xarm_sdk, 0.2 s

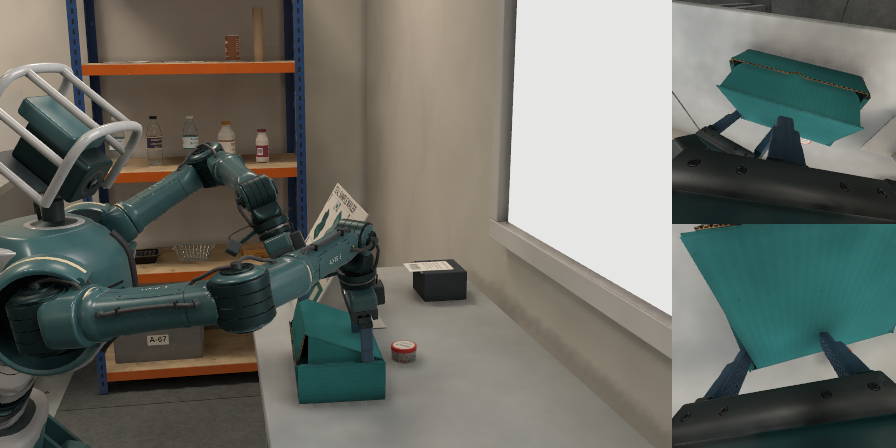R 561 -64 895, 10 19 -98, -1 98 19, 90. L 461 18 965, 36 -23 -90, 14 97 -19, 0. Base. Camera 315 -1360 1414, 15 96 -22, 99 -16 -1
right.set_servo_cartesian([561.2, -63.6, 895.4, 169.1, 5.7, 179.5])
right.set_gripper_position(698)
left.set_servo_cartesian([460.9, 18.0, 964.6, -167.8, 22.6, 176.6])
left.set_gripper_position(0)
base.move(0.0, 0.0, 0.0)

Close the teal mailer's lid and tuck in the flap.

right.set_servo_cartesian([560.3, -62.1, 883.8, 169.2, 5.0, 179.3])
left.set_servo_cartesian([474.5, 17.6, 943.6, -167.8, 22.7, 176.6])
left.set_gripper_position(1)
base.move(0.0, -0.1, 0.0)
